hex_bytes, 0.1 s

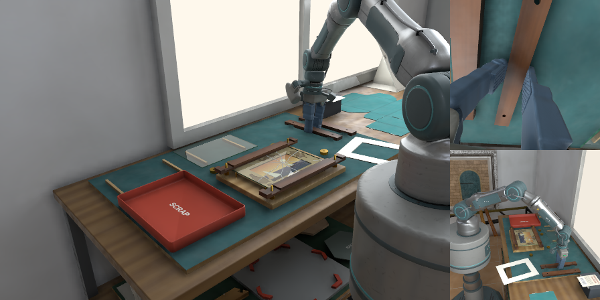R 277 533 1356, -7 100 -6, -78 -9 -62, 29. Base. Camera 557, -2 40 91, 100 6 0

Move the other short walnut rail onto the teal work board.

8027FE80A800800800BE8800800800
